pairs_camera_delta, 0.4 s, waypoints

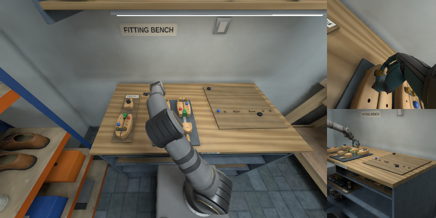R -18 -62 794, 0 66 75, 26 -73 63, 12, tips 14 22 90, 15 55 92, 6 38 54. Base. Head 0 49. Camera 623, 0 -65 -76

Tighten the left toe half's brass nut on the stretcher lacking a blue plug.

position x=-1 y=-2 z=+1 rotation rx=+0.1 ry=-30.3 rz=-35.4 grip=-1 thumb thumb_x=+1 thumb_y=+1 thumb_z=+0 index index_x=-1 index_y=+1 index_z=+0 middle middle_x=+0 middle_y=-1 middle_z=+7 | base forward=+0 left=+0 turn_left=+0.0
